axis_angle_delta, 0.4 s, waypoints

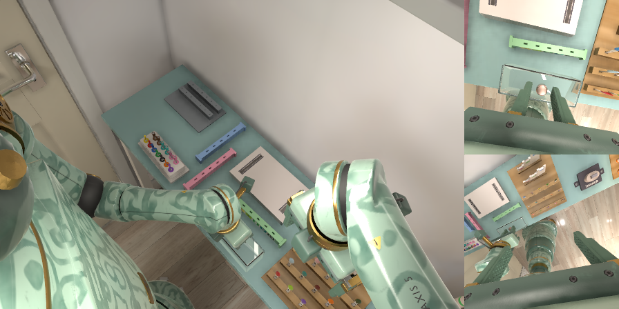R 397 -107 368, 0 0 -100, 0 -100 0, 110. L 359 64 85, 20 3 -98, 20 -98 1, 34. Base. Camera 211 -181 932, 25 43 -87, 88 -48 1

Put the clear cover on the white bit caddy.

right position: 0.0 0.0 0.0
left position: 0.0 0.0 -1.1; rotation: -0.71 -0.60 0.36 0.1
base: 0.0 0.0 0.0
